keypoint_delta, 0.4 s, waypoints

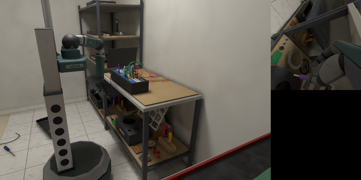R -267 710 1690, 44 89 10, -13 -4 99, 12, tips 15 28 125, 16 66 125, 6 43 74. Base. Camera 1339, 0 35 94, 100 0 0

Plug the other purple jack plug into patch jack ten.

R544541519497501479500503489t500500500i500500500m499501501 B500500500
